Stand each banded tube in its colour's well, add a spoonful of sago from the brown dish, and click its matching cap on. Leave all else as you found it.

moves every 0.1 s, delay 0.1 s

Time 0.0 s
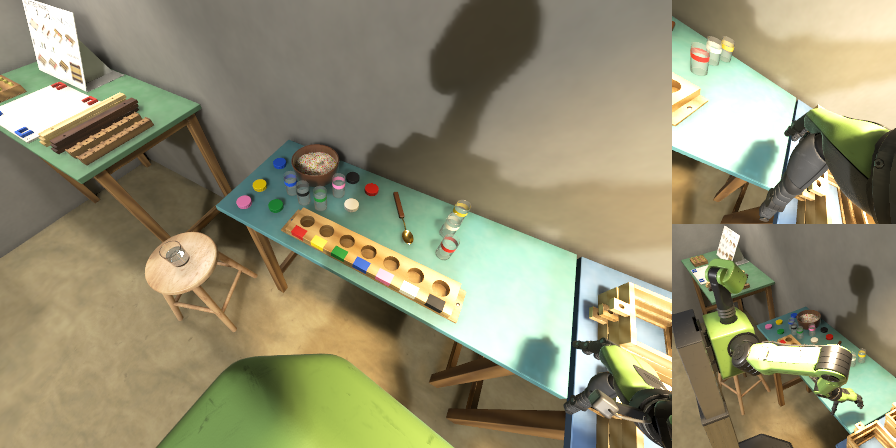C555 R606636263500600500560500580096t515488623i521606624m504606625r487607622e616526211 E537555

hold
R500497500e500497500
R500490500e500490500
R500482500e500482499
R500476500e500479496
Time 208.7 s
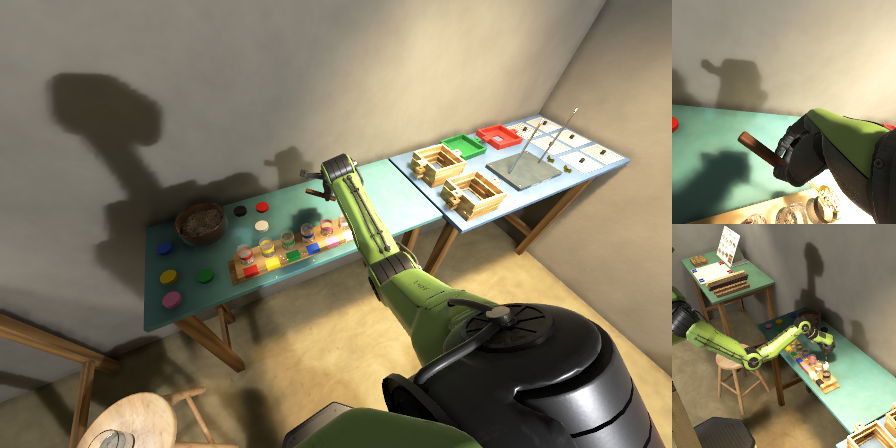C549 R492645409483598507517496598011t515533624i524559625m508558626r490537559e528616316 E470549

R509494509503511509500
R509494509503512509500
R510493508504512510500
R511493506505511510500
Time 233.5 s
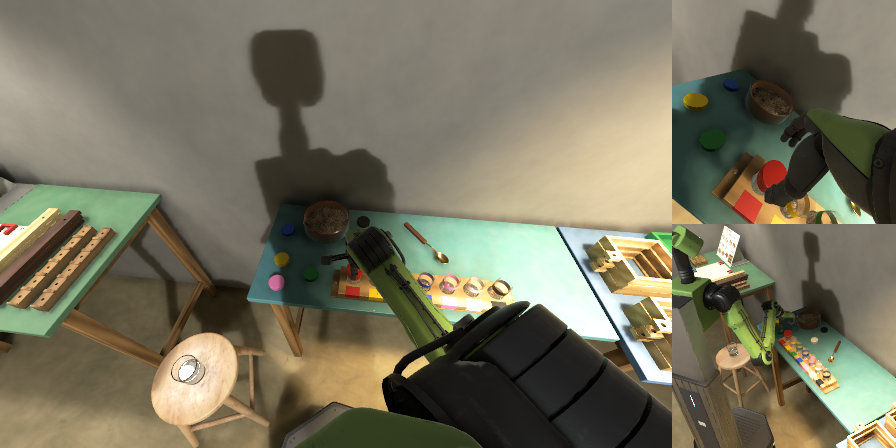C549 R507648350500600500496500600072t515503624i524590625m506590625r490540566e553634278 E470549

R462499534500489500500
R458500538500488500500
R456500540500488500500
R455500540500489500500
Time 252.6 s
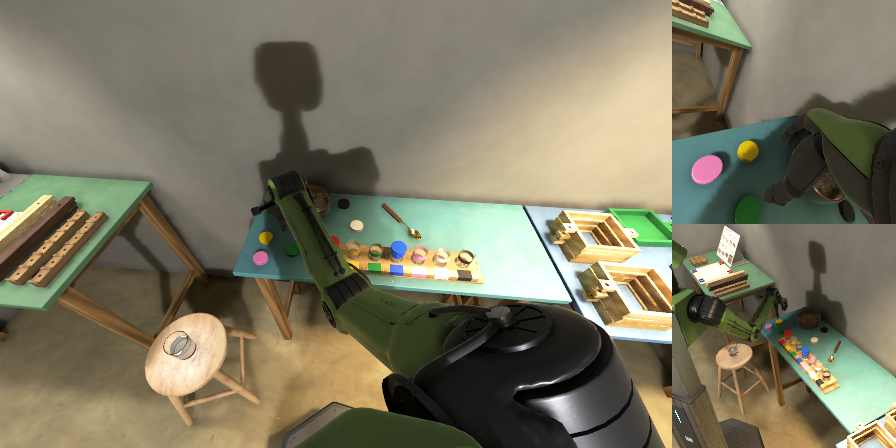C549 R451648384501600500447501585072t515503625i524590625m507590625r490540566e503618306 E470549

R476522504501495501500
R489528502
R497528501
R500522500
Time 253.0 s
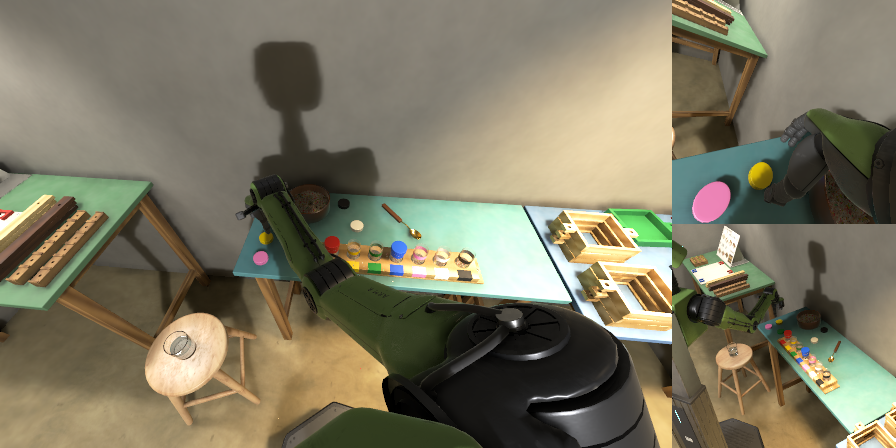C549 R439656387500600500439500580072t515503625i524590625m507590625r490540566e496612309 E470549

R501513500
R501505500
hold
hold
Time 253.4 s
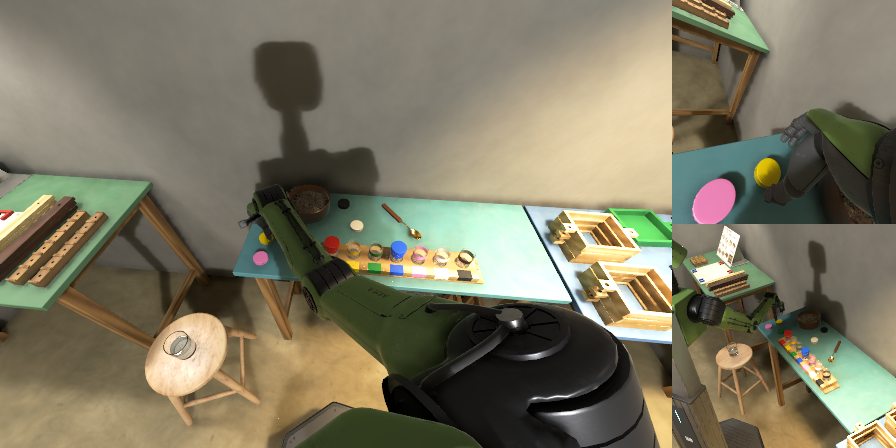C549 R439662387500600500440499580072t515503625i524590625m507590625r490540566e496612308 E470549

hold
R501511500t500502500i500498500m500497500
R501522500500501500500t500504500i500495500m500495500
R501527500m500495500
R500523500t500504500i500495500m500495500
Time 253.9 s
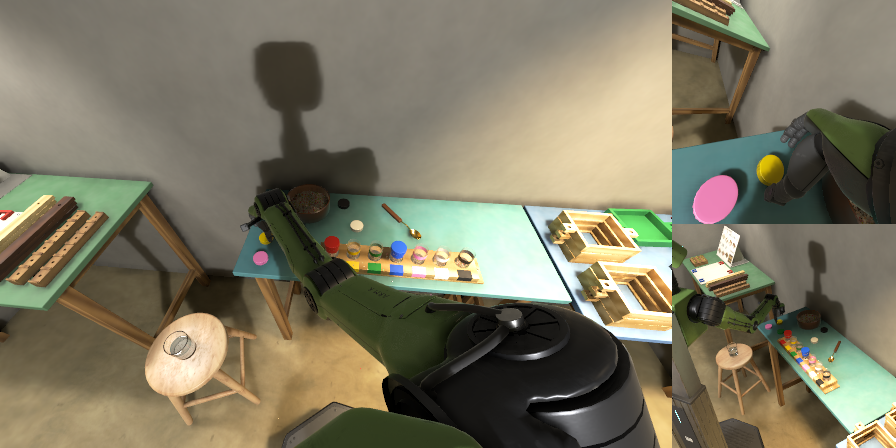C549 R439667387500600500440500580068t515505625i524588625m507588625r490540566e496612309 E470549

R500515500t499504500i500495500m500495500
R500505500500500500500i500495500m500495500
Rt500504500i500495500m500495500
Rt500504500i500495500m500495500
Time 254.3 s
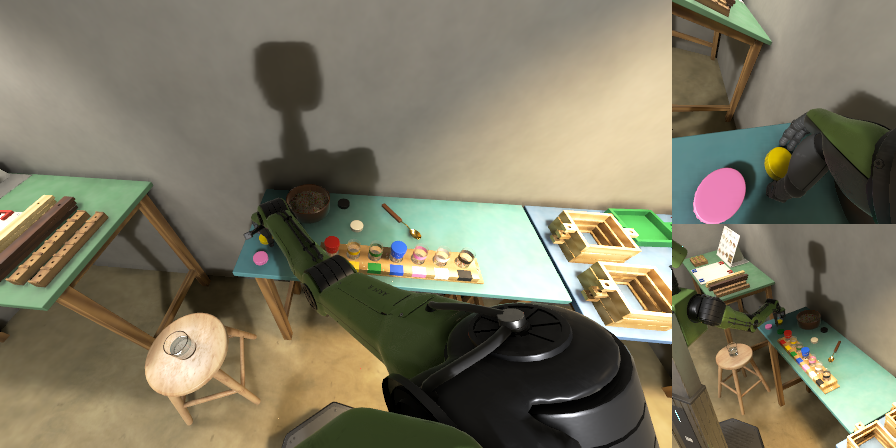C549 R439673387500600500441500580057t515510625i524581625m507581625r490540566e496611310 E470549

Rt500504500i500495500m500495500
Rt500504500i500495500m500495500
Rt500504500i500495500m500495500
Rt500505500i500495500m500495500
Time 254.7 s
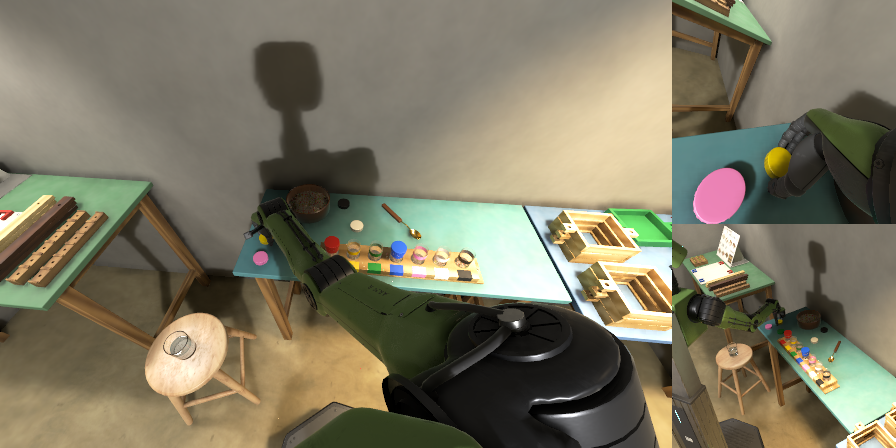C549 R439673387500600500441500580045t515515625i524575625m507574625r490540566e496611310 E470549

Rt500505500i500495500m500495500
Rt500501500i500499500m499500500
Rt501510499i499496499m500497499r500500499
Rt501519496i499492498m500493497r500500497
Rt502525494i499489497m500490496
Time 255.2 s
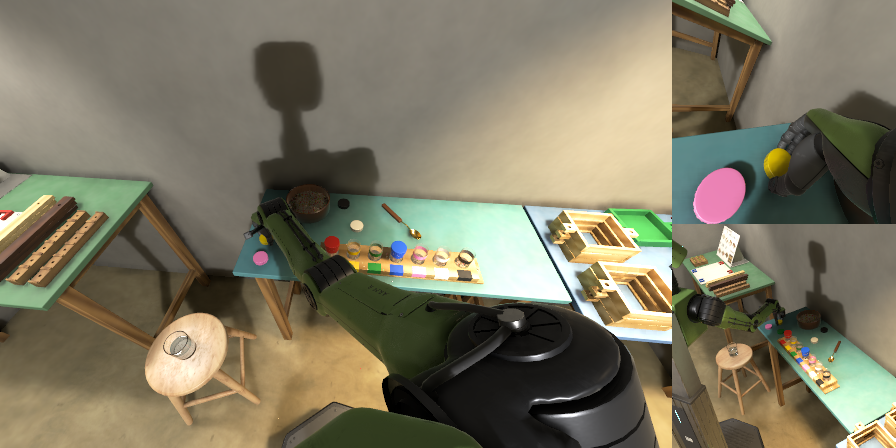C549 R439673387500600500441500580041t515516625i524572626m506572625r490540566e496611310 E470549

Rt502523495r500500497
Rt502523495i499486497m499488497r500500497
hold
R500498500r500500497
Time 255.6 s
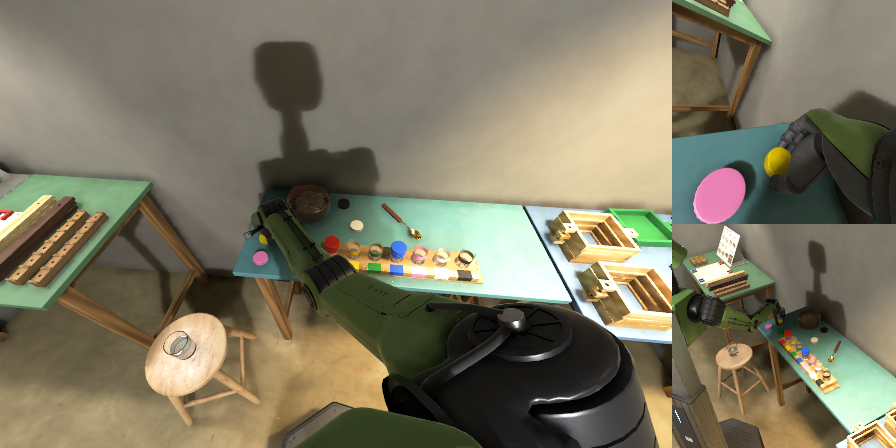C549 R439673387500600500441500580038t515519624i524572625m506571624r490540562e496611310 E470549

R500490500
R500479500t502524494i498487497r500501497
R500466500
R502457499
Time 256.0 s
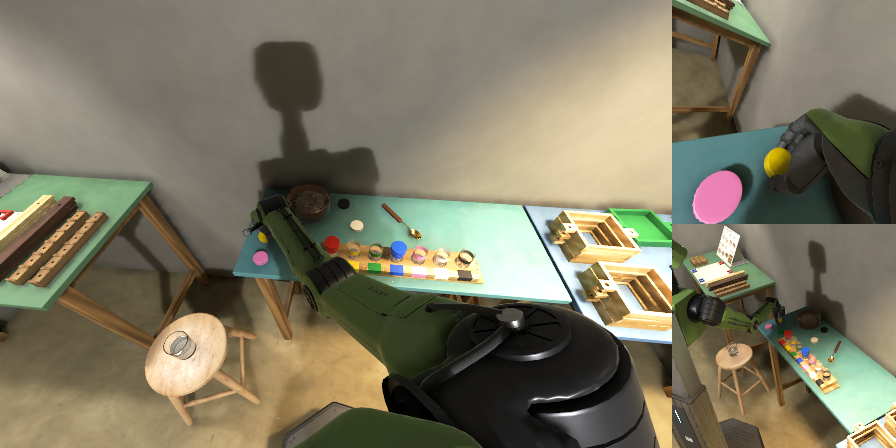C549 R439669387500600500441500580038t515518624i524571625m506571625r490541559e496612309 E470549

R510456496500501500500r500501498
R520461493501503501500
R533472490502506502500
R544483487503509502500
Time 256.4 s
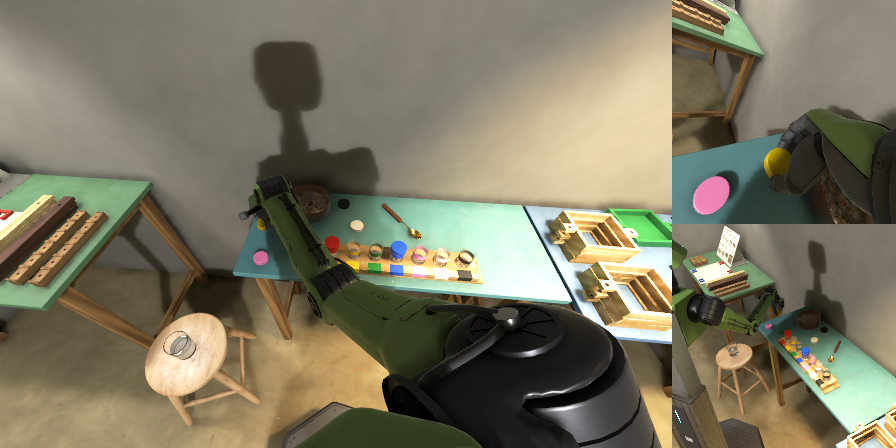C549 R445650385498600502443497582038t515518624i524571625m506571625r490542556e501618305 E470549

R552493485503511502500
R555499483504512502500
R556501483504512502500
R557501483504513501500
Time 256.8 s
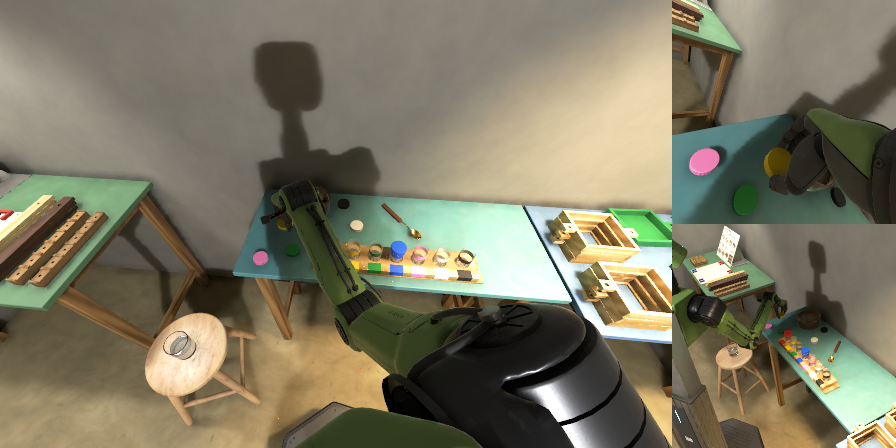C549 R463647380496600507455492589038t515518624i524571625m506571625r490542556e513627297 E470549

R557501483504513501500
R557501483504513501500
R556501483504513501500
R554501484505512501500
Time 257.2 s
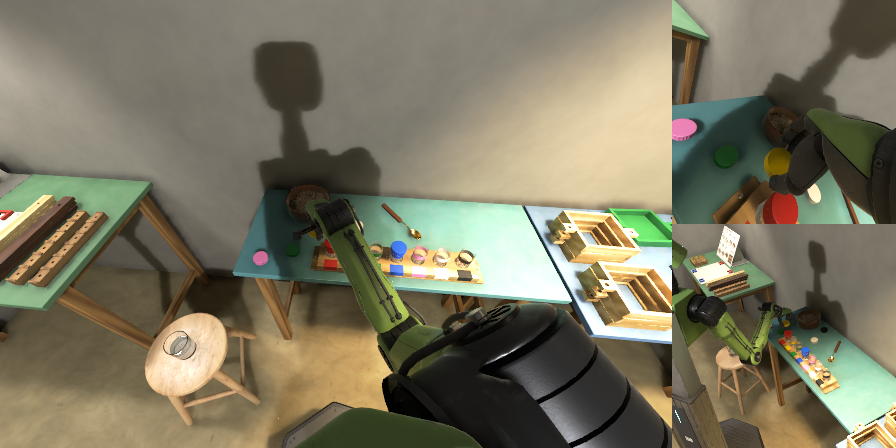C549 R487647373496599514472485595038t515518624i524571625m506571625r490542556e535634288 E470549

R548501485504510501500
R541501488503508500500t501524495r500501500
R528504492502505500500
R517506495
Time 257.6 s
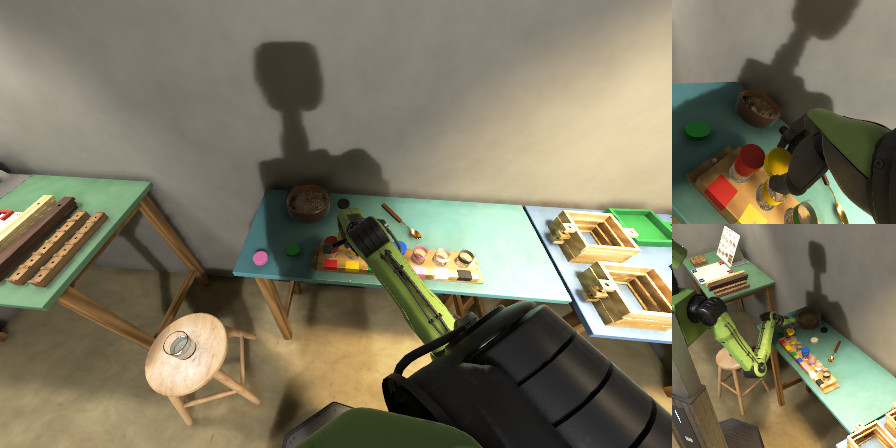C549 R507647367497598521487479597038t515518624i524571625m506570625r490542556e558632282 E470549

R508505498
R503502500500500499500
hold
hold
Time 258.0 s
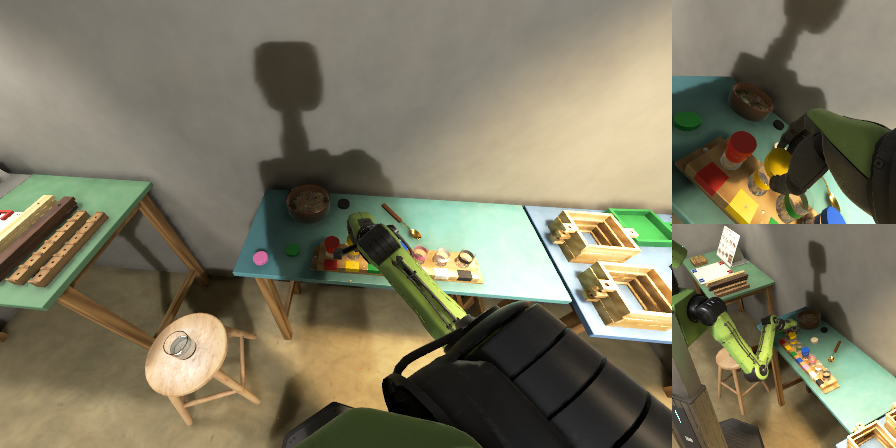C549 R512649365497597522489478597038t515518624i524571625m506570625r490543556e565630280 E470549

hold
R500505500
R500509500500499501500
R500509501
R500506502
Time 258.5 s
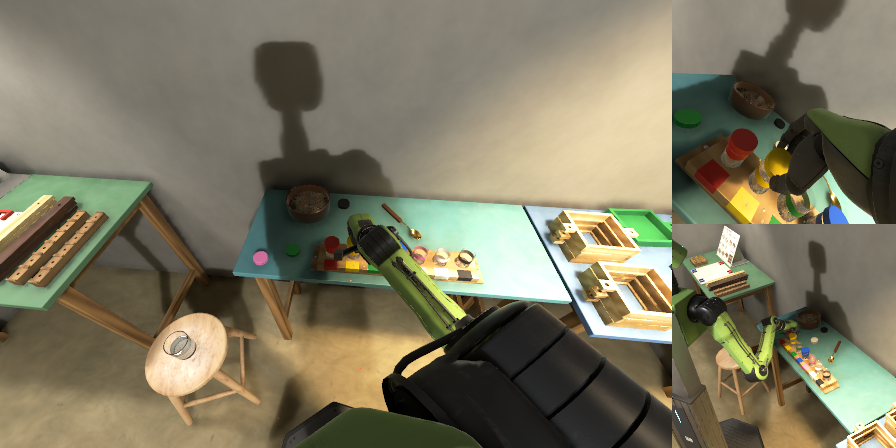C549 R512651365497598522489478597038t515518624i524571625m506570625r490543556e565630279 E470549

R500504503
R499503504
R499503503497503499500
R500502502494505499500
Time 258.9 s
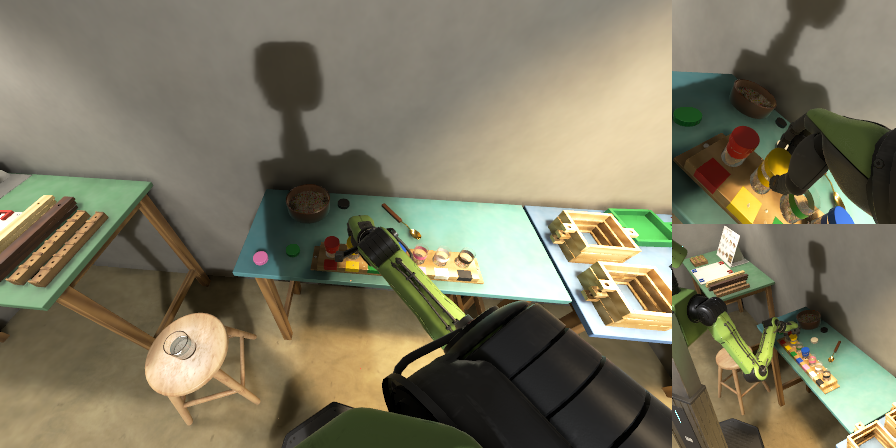C549 R512653367497598522489478597038t515518624i524571625m506570625r490543556e563631279 E470549

R500501501493507499500
R500501501492508500500
R500501501492508500500
R500501501492508500500
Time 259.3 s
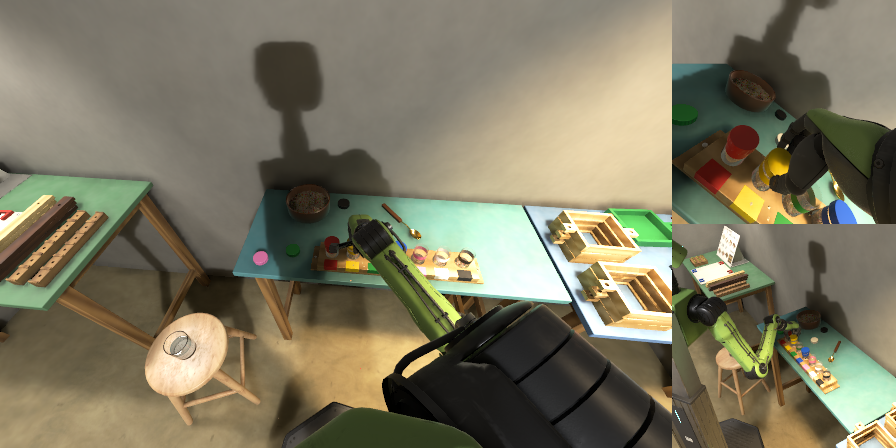C549 R512654367499599511499489599038t515518624i524571625m506570625r490543556e558631283 E470549

R500501501492508500500
R500501501493508500500
R500501501496505500500
hold
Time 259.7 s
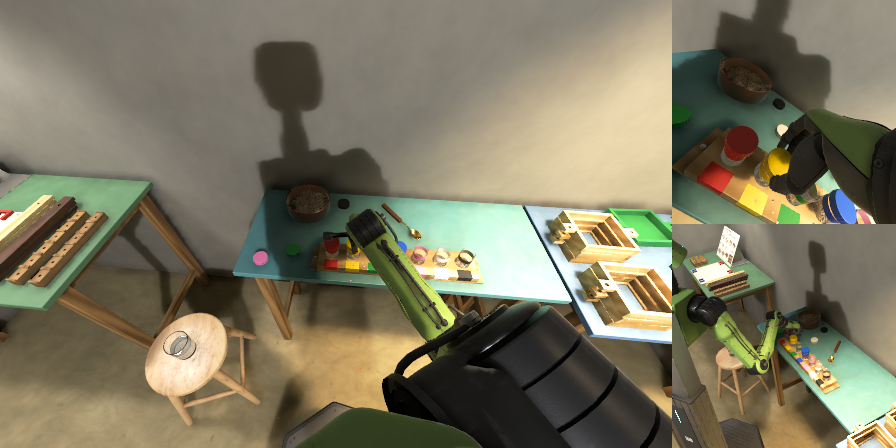C549 R512654367499600501509499600038t515518624i524571625m506570625r490543556e554631287 E470549

hold
hold
R500503500t502529492i498485496m500487495
R500508500500499500500t503530492i498484496
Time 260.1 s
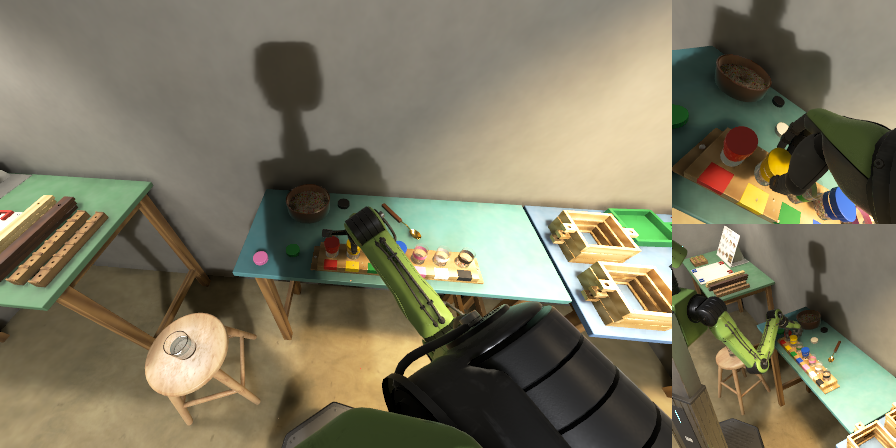C549 R512655367499600500510500599038t515518624i524571625m506570625r490543556e553631287 E470549

R500510500
R501512499499499500500
R501511499499499499500m500487496
Ri498485496
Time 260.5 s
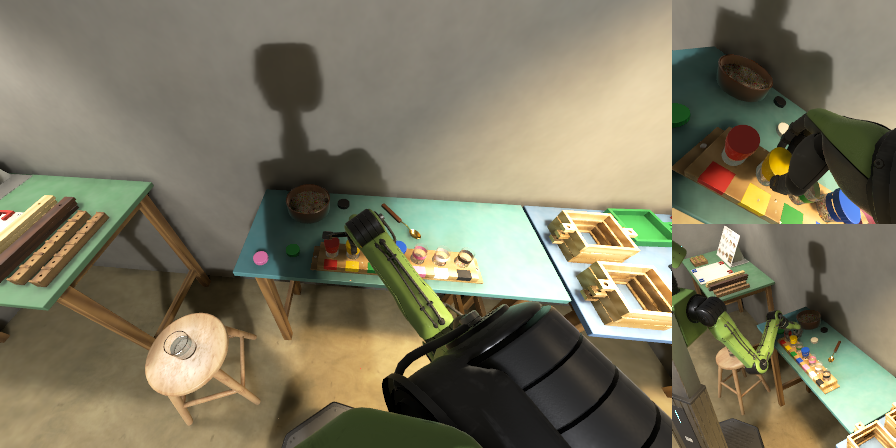C549 R512656368499600501509499600037t514518624i524571625m506570624r490543556e553632288 E470549

R501505500
R501499499499502500500
R501494500499503500500
R501490500
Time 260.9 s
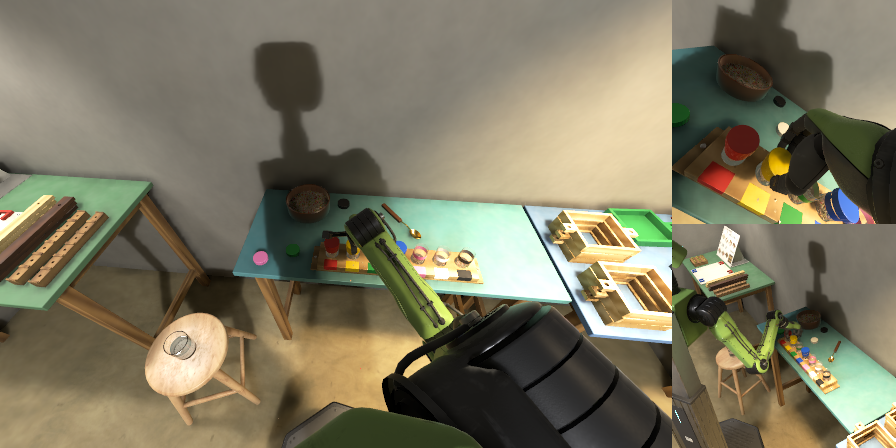C549 R512655367499600500510500599037t514518624i524571625m506570625r490543556e553632287 E470549

R500490499
hold
hold
hold
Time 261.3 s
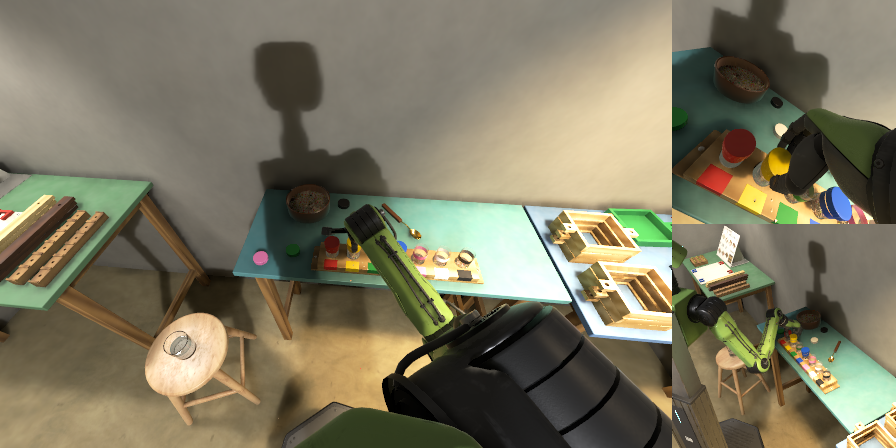C549 R512653367500600500511500599037t514518624i524571625m506570625r490543556e553631288 E470549

hold
hold
hold
hold
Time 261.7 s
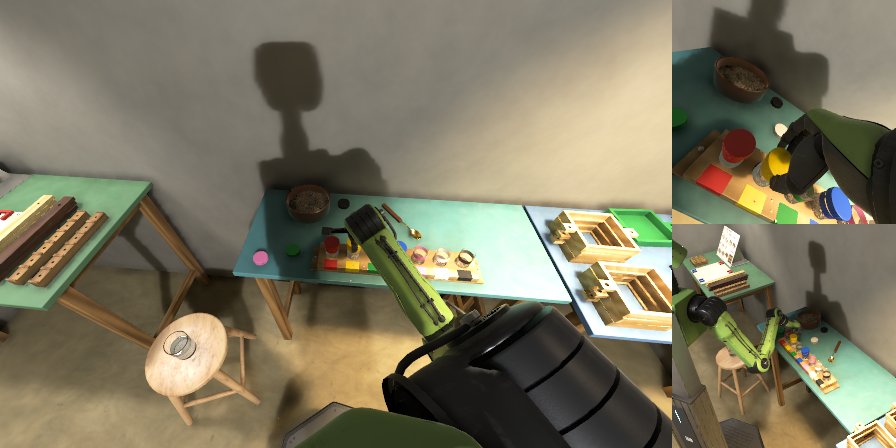C549 R512653367500600500511500599037t514518624i524571625m506570625r490543556e553631288 E470549

R499506500
R500510500499499500500
R500509499
R500504499500499500500
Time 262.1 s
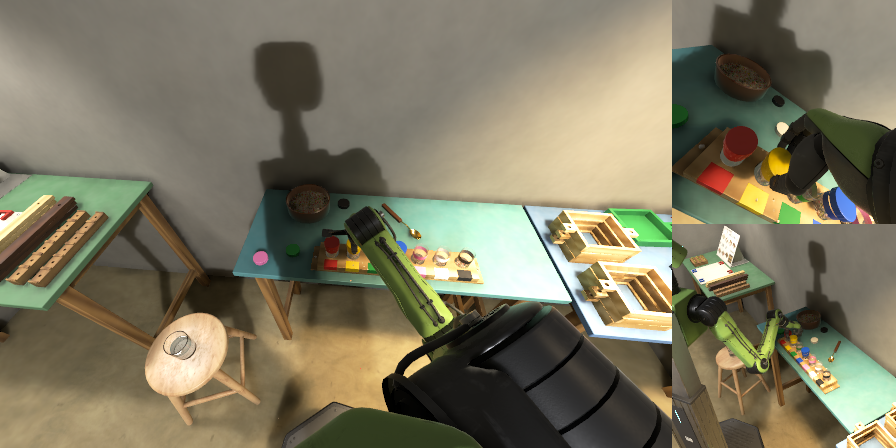C549 R512655367500600500511500599037t514518624i524571625m506570625r490543556e553631287 E470549

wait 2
Rt502523495i499489498m500490497
R500500500t500508499i500496499m500496499
Rt500499500i500501500m500501500
Rt500498500i500502500m500502500
Rt500497500i499503500m500503500
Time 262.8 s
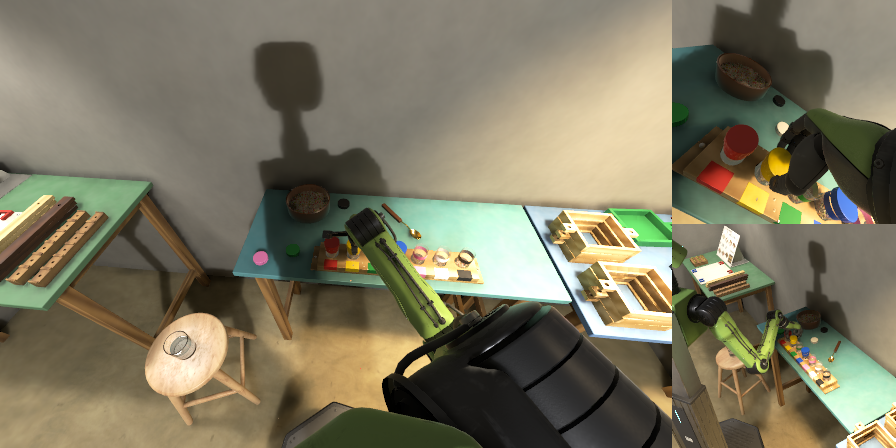C549 R512656367500600500510500600040t514517625i524572625m506571625r490543556e553631287 E470549

R499500500t500496500i500504500m500504500
Rt500490500i500512500m500512500r500498504
Rt501488500i500516500m500516500r500499505
Rr500499505
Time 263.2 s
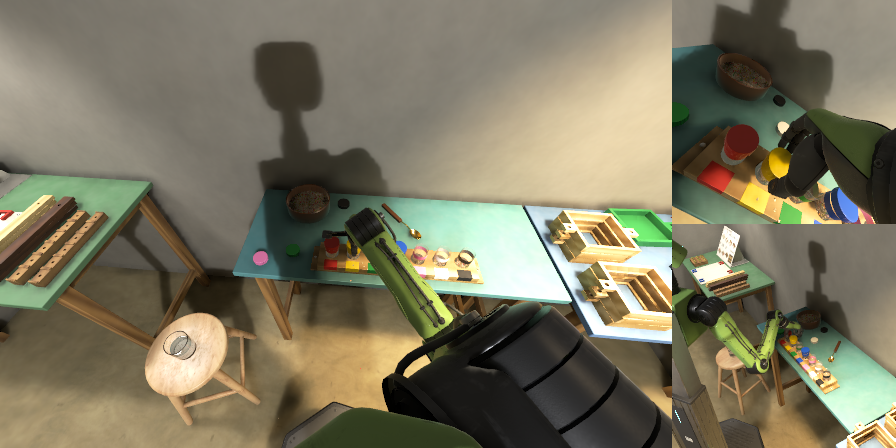C549 R512656367500600500510500600056t514509625i524581626m506580625r490542558e553631287 E470549

Rt500496500i500506500r500499506
hold
Rr500499504
hold
